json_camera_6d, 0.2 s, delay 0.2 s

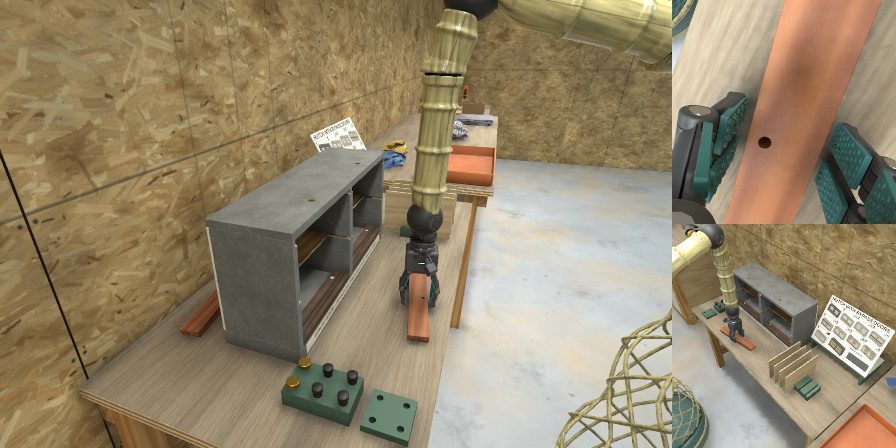R 222 194 1022, 2 91 41, -98 -6 18, 63. Base. Camera 632, -1 -91 -42
{"arm": {"position": [0.222, 0.194, 1.022], "rotation": [-0.186, 0.408, -0.894, -0.982, -0.059, 0.178], "gripper": 0.063}, "base": [0.000, 0.000, 0.000]}

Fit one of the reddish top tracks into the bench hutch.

{"arm": {"position": [0.222, 0.200, 1.025], "rotation": [-0.186, 0.409, -0.894, -0.982, -0.061, 0.177], "gripper": 0.063}, "base": [0.000, 0.000, 0.000]}
